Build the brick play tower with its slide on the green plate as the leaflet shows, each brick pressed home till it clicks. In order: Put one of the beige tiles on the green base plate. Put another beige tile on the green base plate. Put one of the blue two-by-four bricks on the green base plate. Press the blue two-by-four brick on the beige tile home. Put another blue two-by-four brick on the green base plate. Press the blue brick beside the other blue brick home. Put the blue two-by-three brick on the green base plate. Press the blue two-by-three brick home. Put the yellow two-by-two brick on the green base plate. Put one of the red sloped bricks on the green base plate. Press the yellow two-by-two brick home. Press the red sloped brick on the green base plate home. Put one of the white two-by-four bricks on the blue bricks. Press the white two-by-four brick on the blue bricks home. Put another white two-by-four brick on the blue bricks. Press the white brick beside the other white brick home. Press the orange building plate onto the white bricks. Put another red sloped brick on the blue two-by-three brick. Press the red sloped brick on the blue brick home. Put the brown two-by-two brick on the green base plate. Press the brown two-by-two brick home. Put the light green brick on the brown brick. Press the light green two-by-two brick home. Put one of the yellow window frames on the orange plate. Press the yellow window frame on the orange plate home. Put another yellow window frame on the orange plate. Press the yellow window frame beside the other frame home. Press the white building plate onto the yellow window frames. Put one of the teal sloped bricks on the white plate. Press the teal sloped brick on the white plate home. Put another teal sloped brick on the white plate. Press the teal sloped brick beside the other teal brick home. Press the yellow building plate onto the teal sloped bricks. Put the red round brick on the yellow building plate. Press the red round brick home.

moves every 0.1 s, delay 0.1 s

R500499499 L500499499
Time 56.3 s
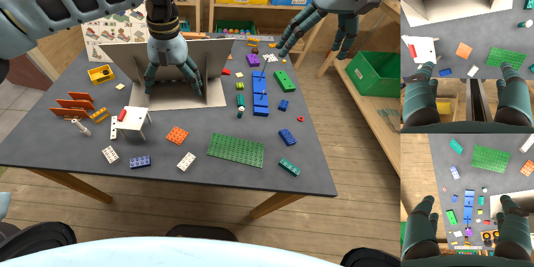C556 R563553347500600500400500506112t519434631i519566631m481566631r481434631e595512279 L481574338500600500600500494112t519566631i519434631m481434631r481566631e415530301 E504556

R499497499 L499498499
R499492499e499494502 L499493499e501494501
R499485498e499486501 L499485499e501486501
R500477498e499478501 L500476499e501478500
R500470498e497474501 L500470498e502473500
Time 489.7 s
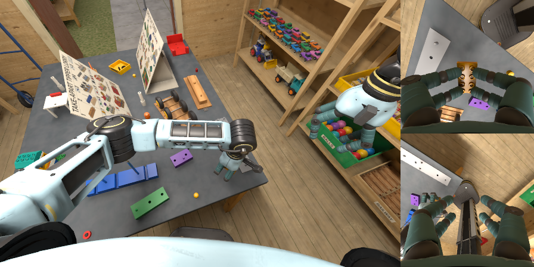C556 R576584306495600494581500441046t519469631i519531631m481531631r481469631e625544250 L520637310500600505451505413014t518515608i519484609m481485609r481514609e443581302 E504556

L427459502499454501500
L423467502499454501500
L421472501499454501500e432486489
L420477501499454501500
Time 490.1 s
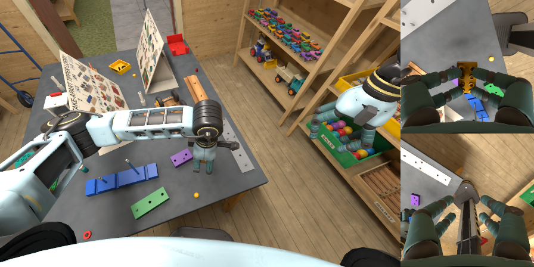C556 R577584306495600494581500441046t519469631i519531631m481531631r481469631e625544250 L496625311498600504502504400014t518515608i519484609m481485609r481514609e421579300 E504556

L419480501499454501500
L418481501499454501500
L417482502499454502500
L417483502499454502500
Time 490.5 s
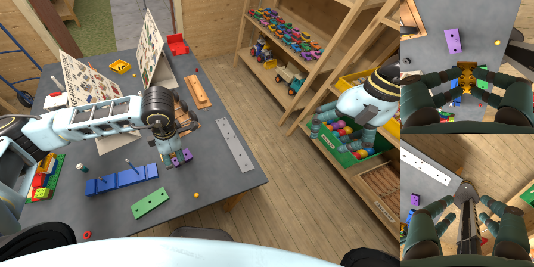C556 R577584306495600494581500441046t519469631i519531631m481531631r481469631e625544250 L469618312497600502552503415014t518515608i519484609m481485609r481514609e397572289 E504556

L417483501499454501500
L418483501499454501500
L417483501499454501500
L418482502499454501500
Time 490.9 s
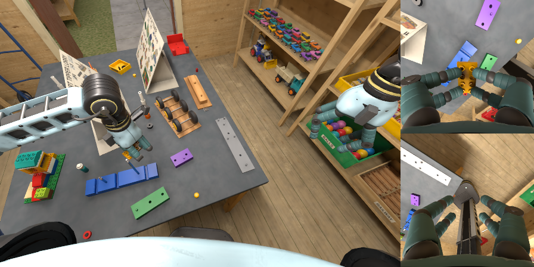C556 R577584306495600494581500441046t519469631i519531631m481531631r481469631e626544250 L441612312496600499588503453014t518515608i519484609m481485609r481514609e380562270 E504556

L417482502499454501500
L418482502500454501500
L418482501500455501500
L419482501500455501500
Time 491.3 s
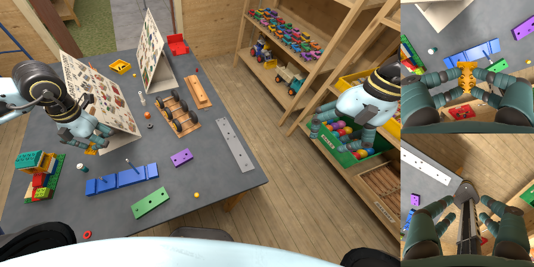C556 R577584307495600494581500441046t519469631i519531631m481531631r481469631e626544251 L414606313498600497600503505014t518515608i519484609m481485609r481514609e373549251 E504556

L419482501500455501500
L418483501500455501500
L418485502500455501500
L417489502500454501500
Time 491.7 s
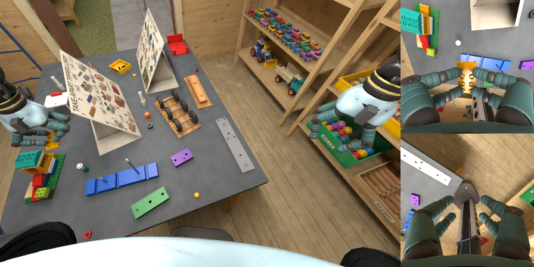C556 R577584307495600494581500441046t519469631i519531631m481531631r481469631e626544251 L386601313500600495584503555014t518515608i519484609m481485609r481514609e373542240 E504556

L418495501500454501500
L419506501500455501500
L422518501499455501500i500508495r500493496
L430535501499455501500
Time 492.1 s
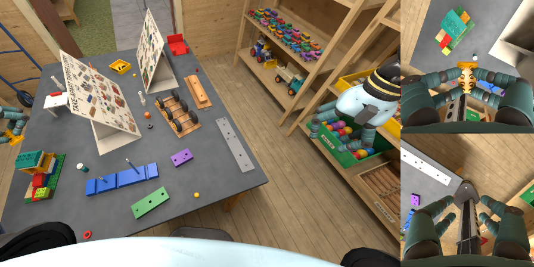C556 R577584307495600494581500441046t519469631i519531631m481531631r481469631e626544251 L359601314503600496544503590014t518515608i519484609m481486609r481514609e373542241 E504556

L440549501499455501500
L457558500500458502500
L472559499500463502500
L485553499500473502500
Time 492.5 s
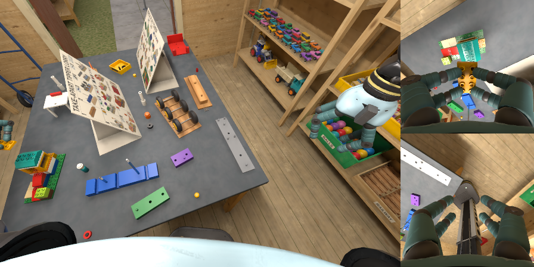C556 R577584307495600494581500441046t519469631i519531631m481531631r481469631e626544250 L342619314505600497496504600014t518515608i519484609m481486609r481514609e373548248 E504556

L493544499500483502500
L498529499500491502500
hold
hold
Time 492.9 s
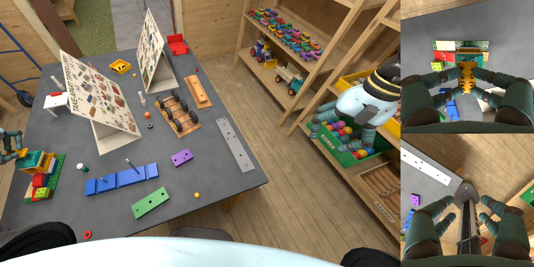C556 R577584307495600494581500441046t519469631i519531631m481531631r481469631e626544251 L340630314505600497480504598014t518515608i519484609m481486609r481514609e374552251 E504556

hold
hold
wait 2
L502499499
L503499499
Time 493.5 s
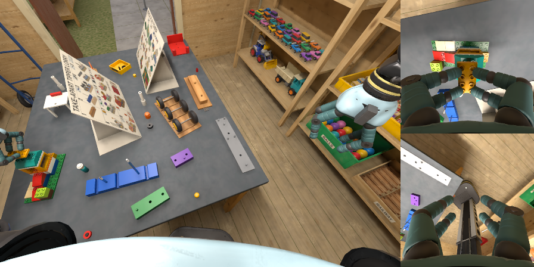C556 R577584307495600494581500441046t519469631i519531631m481531631r481469631e626544251 L340631314504600497480504598014t518515608i519484609m481486609r481514609e374552251 E504556

hold
hold
hold
L501501500501501500500
L501504501
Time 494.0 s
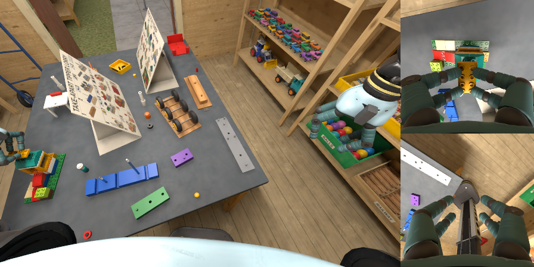C556 R577584307495600494581500441046t519469631i519531631m481531631r481469631e626544251 L341631314504600497481503598014t518515608i519484609m481486609r481514609e374552251 E504556

L501508501501501501500
L501510500501500501500
L501510500
L501508499
